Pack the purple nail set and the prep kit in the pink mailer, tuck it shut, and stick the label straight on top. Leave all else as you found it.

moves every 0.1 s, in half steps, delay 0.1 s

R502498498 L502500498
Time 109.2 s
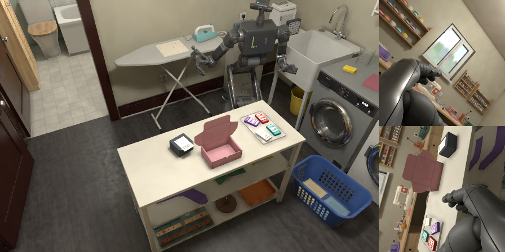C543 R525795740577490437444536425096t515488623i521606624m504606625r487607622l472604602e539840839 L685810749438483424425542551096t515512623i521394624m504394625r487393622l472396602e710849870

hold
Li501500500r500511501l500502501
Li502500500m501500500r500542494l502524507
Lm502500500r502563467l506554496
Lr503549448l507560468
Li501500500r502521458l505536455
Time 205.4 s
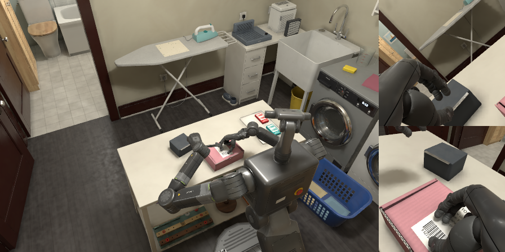C543 R546831552470588463415493553029t515524625i524569626m506568624r490540566l478539560e651819534 L500808547489591541523543413016t515469624i523438626m506438625r491460566l479461560e470797441

hold
Rm500501502
hold
Rt499499500m499502502
hold
L504498499
Rm499503502
hold
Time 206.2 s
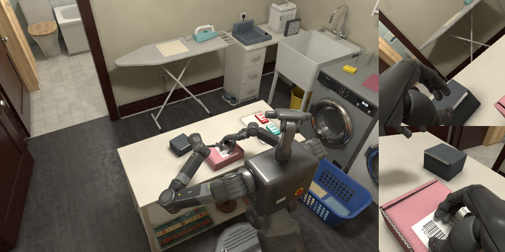C543 R547831552469588463415492553030t515524625i524569626m506568625r490540566l478539560e652819534 L500809546489590541523543413016t515469624i523438626m506438625r491460566l479461560e470797441

hold
R508468503t500495500i500505500m499509502 Lt500506500i500493499m500494500
R519430506t500490500i500511500m499516502 Lt500512500i500488499m500488500
R546412516t500486500i500514500m500517500 Lt500516500i500484500m500484500
R578432522m501508499 Lt500516500i500484500m500484500
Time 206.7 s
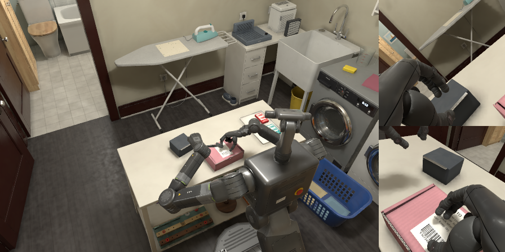C543 R549823553470588463415493553047t515517625i524577626m505581627r490540566l478539560e652817536 L501809546489591541523543413033t515477624i523429625m506429625r491460566l479461560e470797441

R600446527m501501499
R607452528
R607452528e580468496
R598456528e572468493
R565472518
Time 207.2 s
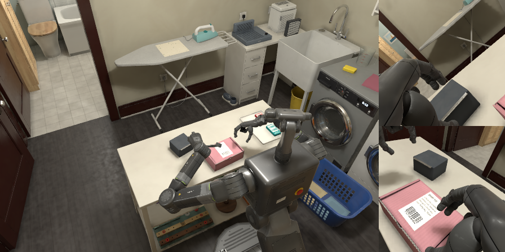C543 R571811560470588463415493553061t515509625i524584626m506585626r490540566l478539560e669808539 L501809547489590541523543413059t515490624i523416625m506416625r491460566l479461560e470797441

hold
R502498500
hold
hold
hold
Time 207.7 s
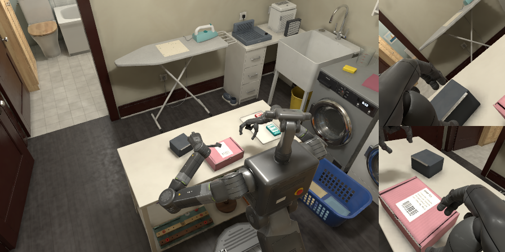C543 R579808562470588463415494553061t515509625i524584626m506585626r490540566l478539560e675806538 L501809546489590541523543413060t515490624i523416625m506416625r491460566l479461560e470797441

hold
R500498500
L500498498
hold
hold
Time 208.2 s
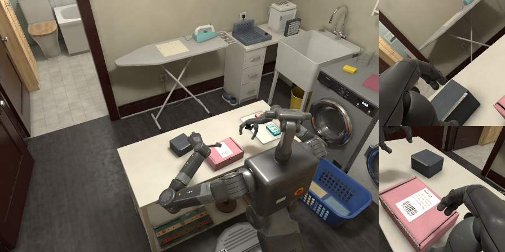C543 R579808562470588463415494553061t515509625i524584626m506585626r490540566l478539560e675806538 L501809546489590541523543413060t515490624i523416625m506416625r491460566l479461560e470797441

hold
hold
hold
hold
hold
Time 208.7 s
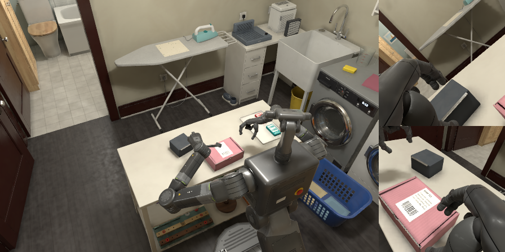C543 R579808562470588463415494553061t515509625i524584626m506585626r490540566l478539560e675806538 L501808546489590541523543413060t515490624i523416625m506416625r491460566l479461560e470797441

done
